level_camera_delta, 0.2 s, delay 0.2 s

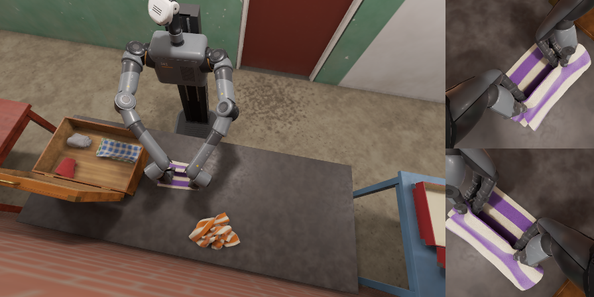R -271 1199 359, 12 70 70, 1 71 -71, 2, tips 15 36 124, 24 52 125, 6 55 124, -13 49 121. L -132 1195 335, -1 71 71, 42 -64 64, 3, tips 16 -33 124, 24 -53 126, 6 -53 124, -13 -49 121. Base. Camera 1999, 2 92 39, 100 -3 0

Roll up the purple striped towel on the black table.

R498491497500500500550t502477499i503529499m500524500r498526500 L503493497500500499548t500521499i502472498m500473500r498471500 B500500500
